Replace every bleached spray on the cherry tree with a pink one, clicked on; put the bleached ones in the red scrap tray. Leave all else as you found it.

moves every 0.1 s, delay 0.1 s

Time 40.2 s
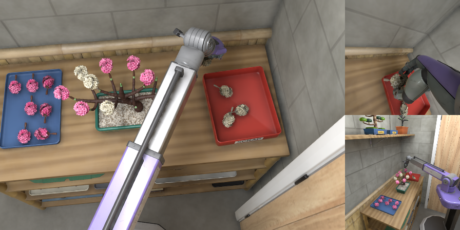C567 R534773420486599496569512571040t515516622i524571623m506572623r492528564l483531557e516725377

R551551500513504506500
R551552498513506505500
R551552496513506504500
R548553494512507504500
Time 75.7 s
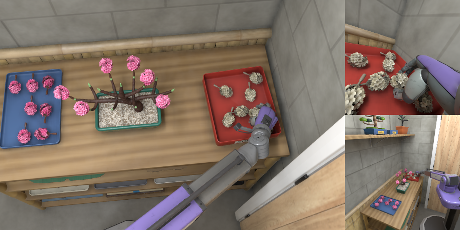C567 R581820389493588546558466574040t515517622i524572623m506572623r492528564l483531556e553779329

hold
hold
R499501500t500509499i499496500m500496499r500500499
Rt499500500i500499500m501500500r499500500
Rt500499500i500501500m500501500r499500500
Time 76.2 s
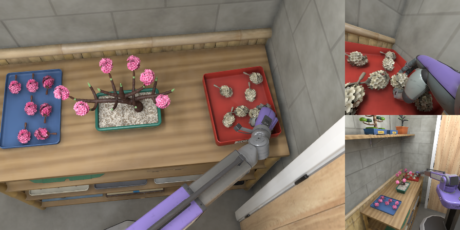C567 R581820389493589546558467574042t515517622i524573623m506573624r492528564l483531556e553779329

R499499500r500500499
R499498500t500499500i500501500m499501500r500500499
Ri500501500m500501500
Rt500495500i500505500m500505500r500500501l500500501
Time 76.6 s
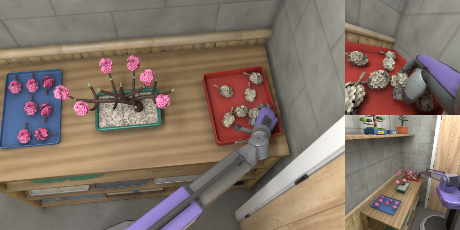C567 R581820389493589546558467574045t515515622i524574623m506574624r492528564l483531556e553779329

R500498500t500493500i500509500m500510500r500501505l500500502
R500491498t500491499i500511499m500512499r500501506l500500505
R499481498t500491499i500512499m500512499r499503507l500500508
R494468502t500495499r499502509l500500510
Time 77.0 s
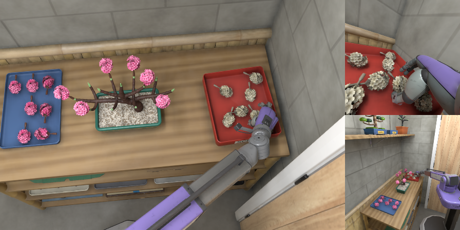C567 R581817389493589546558467574065t515506622i524586623m506586623r492529570l483531561e553776328

R487459509499498500500t500499500r500501503l500500506
R475456522497496500500m500501500r500501503l500500505
R465456535496495501500r500501502l500501502
R456461542495495501500l500501502
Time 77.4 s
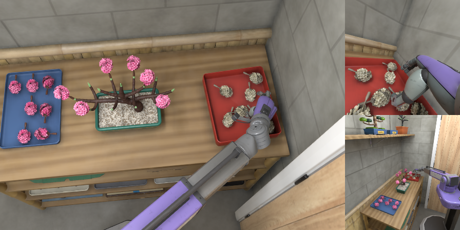C567 R573801397490590542555470578070t515505622i524590622m506590623r491531576l482531568e547761335

R452464543494494502500r500500502l500501502
R448468541493495502500l500501502
R446471540493496502500l500501502
R443474537493497502500
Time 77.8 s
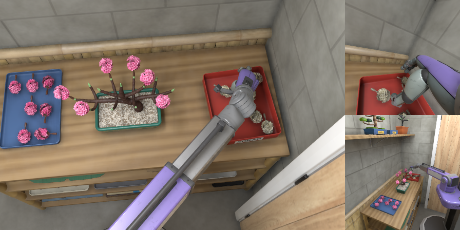C567 R555789411486593534551478583070t515505622i524590622m506590623r491532578l482532569e537750348

R441476535493498502500
R439478533493499502500
R436480531492500501500
R434483527492502501500
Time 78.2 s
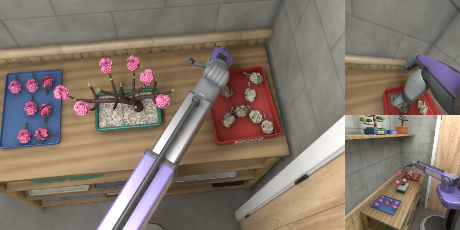C567 R528780426483596522550489586070t515505622i524590622m506590623r491532579l482532570e514736367

R433483525493503500500
R432486521493504500500
R430487519493505500500
R429490515494506500500
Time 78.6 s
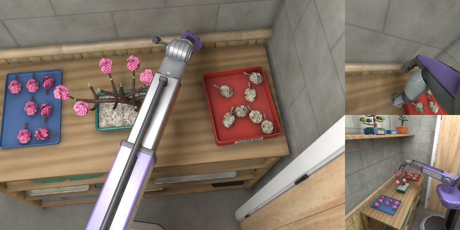C567 R501774435485598513555498584070t515505622i524590622m506590623r491532579l482532570e489728379

R429491512495507499500
R428493508496508498500
R428495505496509498500
R427497502497510498500
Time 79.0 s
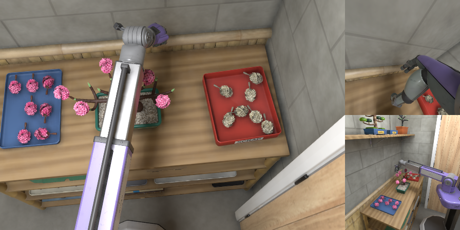C567 R476772439488599509563501578070t515505622i524590622m506590623r491532579l482532570e469725385

R428498499498510497500
R427500495500511496500
R427502492501512496500
R428504488502512496500
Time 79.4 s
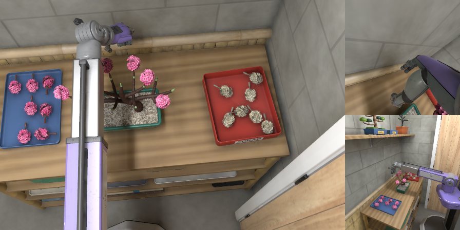C567 R444772438495599509575498566070t515505622i524590622m506590623r491532579l482532570e431725387

R429506484503512495500
R430508480505512495500
R431509477507512495500
R433511474508512495500
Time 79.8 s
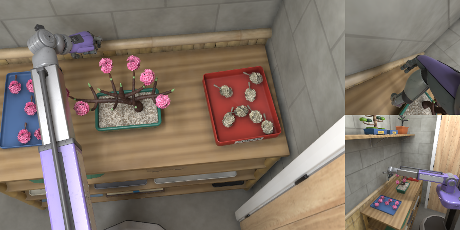C567 R416775431504599516585488552070t515505622i524590622m506590623r491532579l482532570e400730381

R434514471510512494500
R437516467511511494500
R438519463513510494500
R442521461514510495500
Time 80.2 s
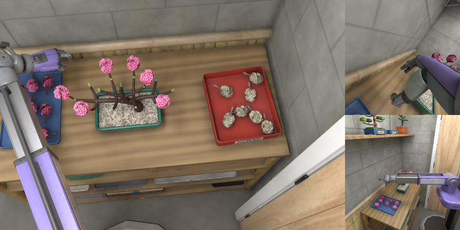C567 R390781419516594530590474535070t515505622i524590622m506590623r491532579l482532570e371741369

R444524458515509495500
R448528456516507495500
R452531455516506495500
R457536455516505496500
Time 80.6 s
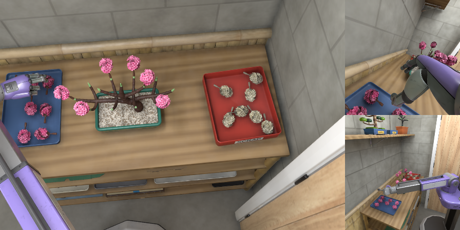C567 R369791402527584548590461518070t515505622i524590622m506590623r491532579l482532570e348758352

R464540459515503496500
R475539471511502497500
R485535483506501499500
R495525494
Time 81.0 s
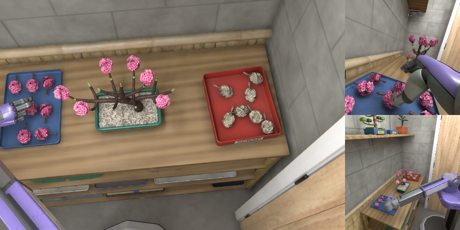C567 R357806390533573560589454508070t515505622i524590622m506590623r491532579l482532570e336778339

R501515500
hold
R502501501
R501499500500500500500
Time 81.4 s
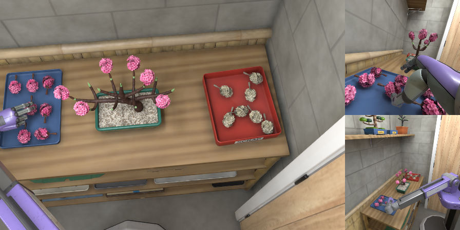C567 R357810390532573560589455508070t515505622i524590622m506590623r491532579l482532570e336781339

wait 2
R504508503t500503500i500492501m500496500
R506517506t500504500i500490501m500495500
R507521508m500495500
R505519507t500503500m500495500
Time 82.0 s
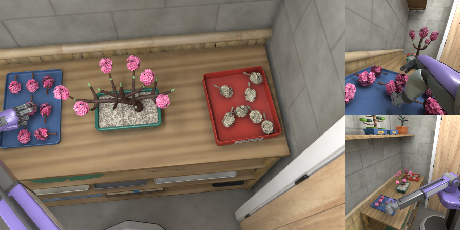C567 R358815392533573560589454507062t515508622i524583623m506586623r491532579l482532570e337786341

R504514505t499503500i500498500m500495500
R503509502500501500500i500498500m500495500
R502503501t500503500m500495500
Rt500504500m500495500
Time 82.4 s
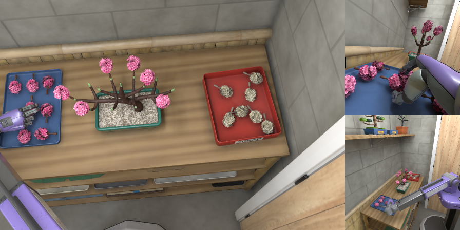C567 R359820394533573560589454507055t515511622i524580623m506581623r491532579l482532570e337790343

Rt500504500i500498500m500495500
Rt500504500m500495500
Rt500504500m500495500
Rt500503500i500496500m500495500
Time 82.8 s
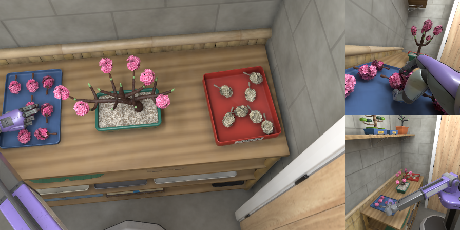C567 R359820394533573560589454507047t515515622i524578623m506575623r491532579l482532570e337790343

Rt500499500i500493500m500499500
Ri500492500
Ri500492500m500501500
Rt500506499i499496499m500497499r500500499
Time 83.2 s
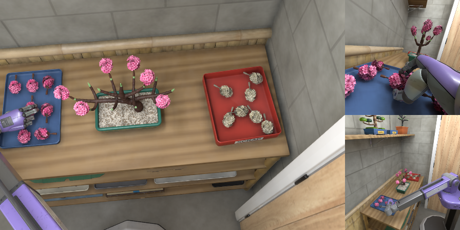C567 R359820394533573560589454507044t515514622i524572623m506574623r491532579l482532570e337790343

R501496499t501514498i499494499m500493498r500499496l501499498
R500491499t502522495i498491498m500489497l501499496
R500485498t502522495i499489498r500499496l502499496
R500481498t502522495i499488498m500490497r500499496l502499496
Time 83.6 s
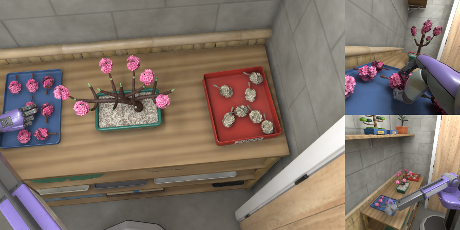C567 R359818394533573560589454507040t515517622i524571623m506572623r491531576l482531567e337787343

R500482498r500499496l502500496
R500486498m499489497r500499496l501499496
R500492499i498488498r500499496l501499496
Rr500499496l500499496
